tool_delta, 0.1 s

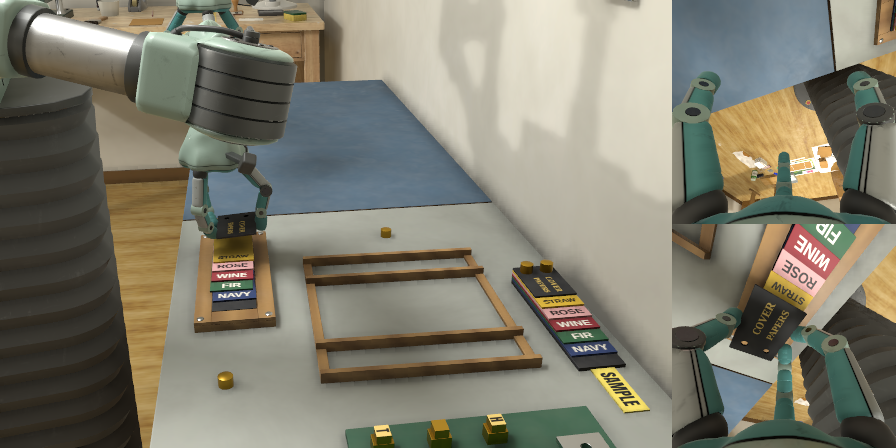R -170 412 935, 0 100 -1, -99 0 -14, 44, tips 0 -58 146, 12 10 148, -14 9 147. L -222 244 1239, 0 100 0, 31 0 -95, 142, tips 0 82 147, 71 -41 147, -71 -41 147. Base. Camera 1295, 0 40 91, 100 1 0

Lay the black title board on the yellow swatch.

R489508503500500500485t500507500i498496498m501497499 L500500500 B500500500
